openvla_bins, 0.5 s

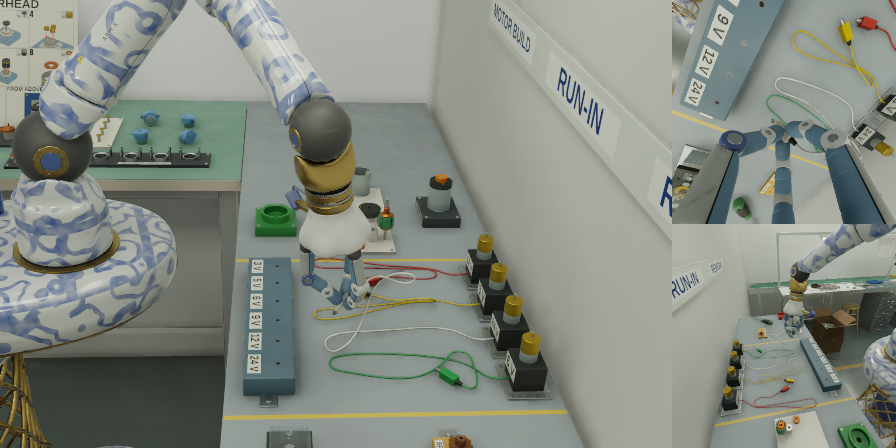R 10 96 1101, 11 82 56, 99 -16 3, 7, tips 0 -9 145, 12 4 146, -12 5 147. Base. Camera 734, 4 -88 -48

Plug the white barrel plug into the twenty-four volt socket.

91 134 110 143 140 53 0 128 128 128 128 128 128 128 128 128 128 128 128
